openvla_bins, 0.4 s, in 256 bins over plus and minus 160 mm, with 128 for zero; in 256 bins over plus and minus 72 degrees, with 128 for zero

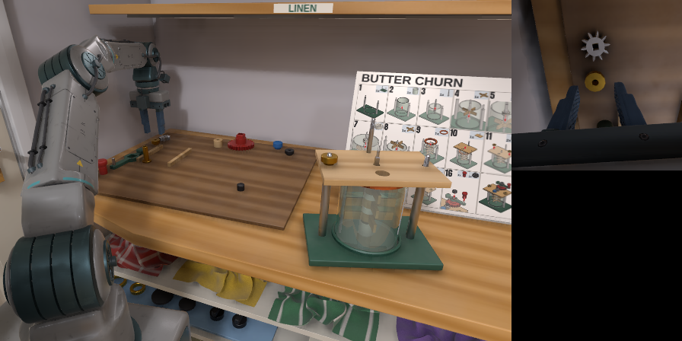R -318 -128 1076, 2 91 42, 95 11 -28, 40. Base. Camera 390, 0 -91 -42

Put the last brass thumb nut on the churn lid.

127 131 130 128 128 128 93 128 128 128
